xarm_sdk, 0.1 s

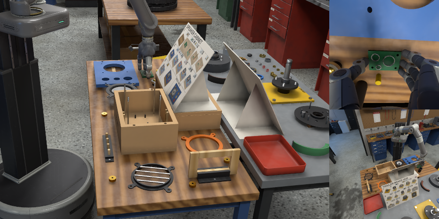R 362 521 824, -2 2 -100, -69 73 3, 85, tips 0 -54 176, 30 54 178, 0 54 178, -30 54 178. Base. Camera 1524 -1221 1694, -45 76 -47, 85 53 5
arm.set_servo_cartesian([361.6, 521.0, 824.4, 178.4, 0.2, -136.5])
arm.set_gripper_position(477)
arm.move_thumb(0.0, -54.4, 176.0)
arm.move_index(30.3, 54.4, 178.0)
arm.move_middle(0.0, 54.3, 178.0)
arm.move_ring(-30.3, 54.3, 178.0)
base.move(0.0, 0.0, 0.0)

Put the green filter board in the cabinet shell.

arm.set_servo_cartesian([360.9, 524.1, 824.1, 178.2, 0.2, -136.5])
arm.set_gripper_position(387)
arm.move_thumb(0.0, -50.8, 176.0)
arm.move_index(30.3, 50.1, 178.0)
arm.move_middle(0.0, 50.1, 178.0)
arm.move_ring(-30.3, 50.3, 178.0)
